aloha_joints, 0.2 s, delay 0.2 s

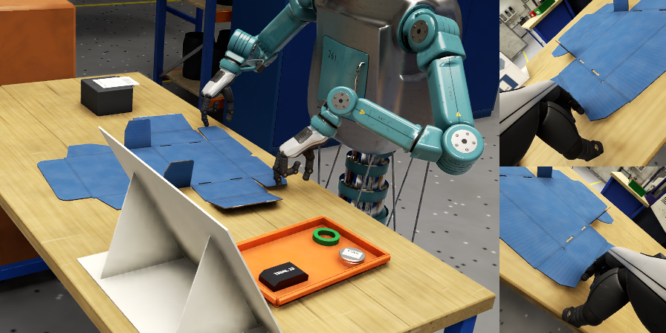R joints 18 41 -29 135 25 -88 48, 400 -196 27, -10 9 -99, 99 5 -10, 36, tips 15 12 124, 14 82 125, 6 44 74. L joints 22 48 -32 131 32 -81 47, 413 209 27, -11 -9 -99, -99 11 10, 36, tips 15 -12 124, 14 -83 126, 6 -44 74. Torso joints 269. Base. Camera 1393 1544 765, -49 -77 -40, -86 50 9
[0.391, 0.839, -0.554, 2.293, 0.558, -1.414, 0.813, 0.38, 0.015, -0.012, 0.124, 0.014, -0.083, 0.126, 0.006, -0.044, 0.074, 0.312, 0.721, -0.504, 2.351, 0.429, -1.537, 0.829, 0.37, 0.015, 0.012, 0.124, 0.014, 0.082, 0.125, 0.006, 0.044, 0.074, 0.269, 0.000, 0.000, 0.000]

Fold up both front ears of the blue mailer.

[0.434, 0.857, -0.480, 2.326, 0.769, -1.369, 0.767, 0.38, 0.015, -0.012, 0.124, 0.019, -0.083, 0.126, 0.006, -0.044, 0.074, 0.348, 0.728, -0.420, 2.394, 0.628, -1.494, 0.795, 0.38, 0.015, 0.012, 0.124, 0.017, 0.082, 0.125, 0.006, 0.044, 0.074, 0.269, 0.000, 0.000, 0.000]
